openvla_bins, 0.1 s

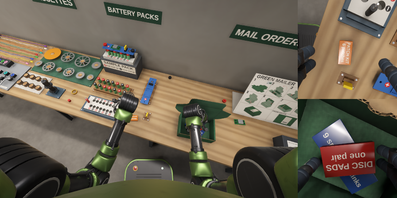R 304 188 862, 6 64 76, -95 27 -15, 87, tips 0 -52 145, 12 52 147, -12 53 147. L -132 66 811, -19 49 85, 0 -87 50, 99, tips 0 59 146, 12 -57 147, -12 -57 147. Base. Head 0 60. Camera 878, 0 -50 -87

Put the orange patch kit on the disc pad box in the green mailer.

128 128 128 128 128 128 181 128 128 128 128 128 128 128 128 128 128 128 128 128 128 128 201 128 128 128 128 128 128 128 128 128 128 128 128 128 128
